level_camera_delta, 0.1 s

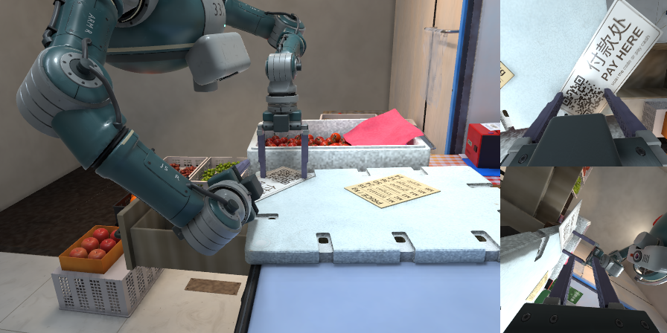R -14 256 656, 20 11 97, -41 -89 18, 33. L 58 321 834, -1 100 -9, -99 0 16, 80. Camera 1237, -2 34 94, 100 5 0

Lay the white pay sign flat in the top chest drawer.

R482512509510514508496 L499506503501500499500
